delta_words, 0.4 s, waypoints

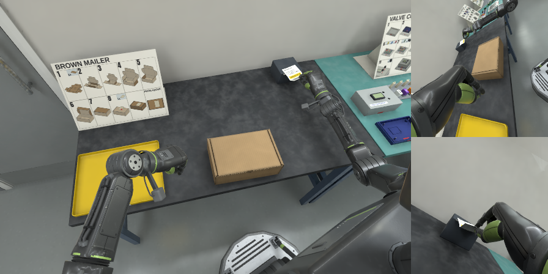R 455 750 823, -19 55 81, -13 -84 53, 0, tips 15 41 123, 18 51 125, 6 45 63, -10 42 56, -22 42 51. L -89 653 293, 7 100 5, -76 8 -64, 0, tips 8 -47 122, 18 -44 123, 6 -45 63, -10 -43 56, -22 -42 51. Base. Camera 848, -1 84 54, 100 1 0

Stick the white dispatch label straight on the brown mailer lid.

R right 14 up 43 near 41 tipaway 0t501510496i501488495m500500500r500502499l500500500 L right 0 open 1t508491497i501508496m500500501r500500500l501500501 B500500500
